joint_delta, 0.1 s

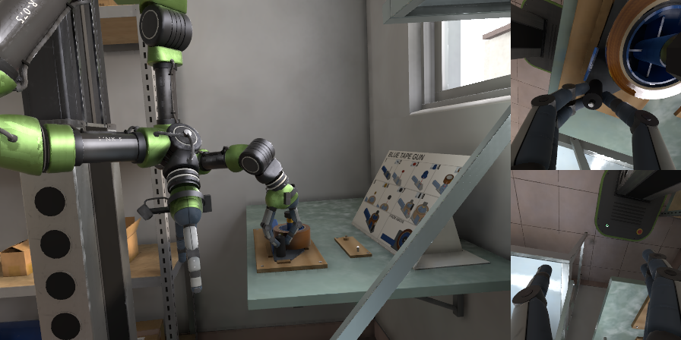R joints -40 -44 130 -37 -103 -69, 182 -220 107, 0 0 -100, -26 96 0, 126, tips 0 -75 146, 12 74 147, -12 74 147. L joints -38 -10 104 -29 -73 -122, 378 37 63, -7 -3 -100, 96 27 -8, 16, tips 0 15 145, 12 -18 146, -12 -18 146. Torso joints 702. Base. Camera 297 -811 338, 3 99 -10, 100 -3 -6

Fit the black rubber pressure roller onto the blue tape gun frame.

L500500495498506503485t500492497i500507498m500506498 B500500500
